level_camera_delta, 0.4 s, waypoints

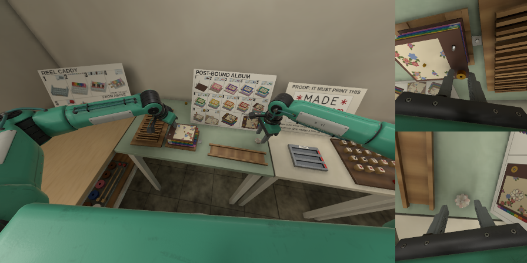R 326 539 413, 0 100 1, -9 -1 100, 52. L -133 503 468, 20 92 33, -86 0 52, 28. Camera 1391, 0 77 64, 100 0 0

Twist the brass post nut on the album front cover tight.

R500500500 L501501503480500512500
